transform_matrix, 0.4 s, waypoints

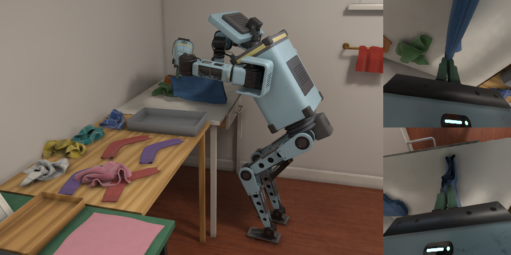R 379 -44 953, 8 -11 -99, -27 96 -13, 4. L 623 30 947, 26 -7 -96, -27 95 -14, 4. Base. Camera -512 2043 1489, 43 -83 -36, -89 -45 -2
right matrix: -0.960 -0.267 0.080 0.379 -0.275 0.955 -0.107 -0.044 -0.048 -0.125 -0.991 0.953; gripper: 0.004
left matrix: -0.928 -0.270 0.258 0.623 -0.296 0.953 -0.067 0.030 -0.228 -0.139 -0.964 0.947; gripper: 0.004
base: 0.000 0.000 0.000

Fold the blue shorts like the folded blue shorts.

right matrix: -0.952 -0.300 0.069 0.385 -0.301 0.954 -0.006 -0.086 -0.064 -0.027 -0.998 0.986; gripper: 0.000
left matrix: -0.917 -0.307 0.256 0.629 -0.302 0.951 0.060 -0.004 -0.262 -0.023 -0.965 0.980; gripper: 0.000
